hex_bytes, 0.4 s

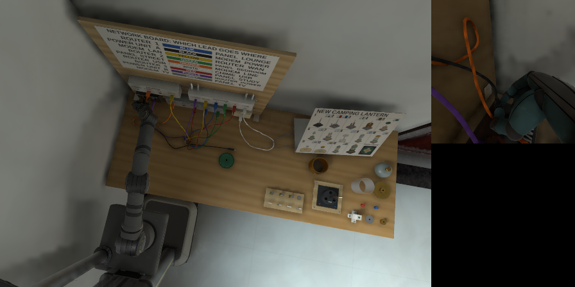R -370 1285 473, 17 72 67, -98 7 17, 2, tips 14 27 91, 15 46 92, 5 37 54. Base. Camera 1356, 1 98 19, 100 -1 0

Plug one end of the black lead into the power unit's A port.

7D08027F1800800800FFF80080080080080080080080D7F9800800800
